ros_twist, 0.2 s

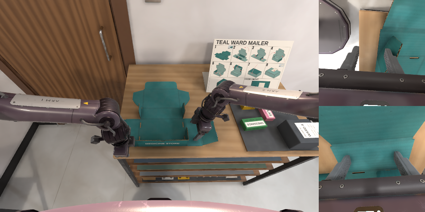R 487 -176 16, 0 21 -98, -100 -1 0, 89. L 380 141 54, 14 0 -99, 99 0 14, 52. Base. Head 0 53. Camera 127 0 688, 61 0 -80, 0 -100 0

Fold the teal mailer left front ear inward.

right_twist: {linear: {x: 0.000, y: 0.000, z: 0.000}, angular: {x: 0.00, y: 0.00, z: 0.00}}
right_gripper: {position: 0.089}
left_twist: {linear: {x: 0.093, y: -0.065, z: -0.003}, angular: {x: -0.01, y: 0.01, z: -0.01}}
left_gripper: {position: 0.047}
cmd_vel: {linear: {x: 0.000, y: 0.000}, angular: {z: 0.00}}
head: {pan: 0.00, tilt: 0.00}
